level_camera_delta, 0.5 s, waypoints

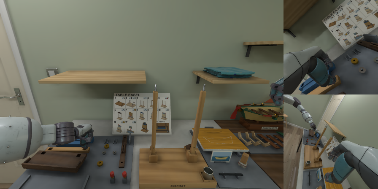R 510 181 402, -17 98 12, -80 -21 56, 54, tips 21 21 153, 34 95 155, 9 96 155. L -318 524 625, -7 96 26, -2 26 -97, 35, tips 22 -30 154, 30 -85 155, 6 -85 155. Base. Head 0 20. Camera 1389, 0 34 94, 100 0 0

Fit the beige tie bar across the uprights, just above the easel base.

R500501501500500500500t500500500 L509516487472497511499t500499500i500501499 B500500500 E499500
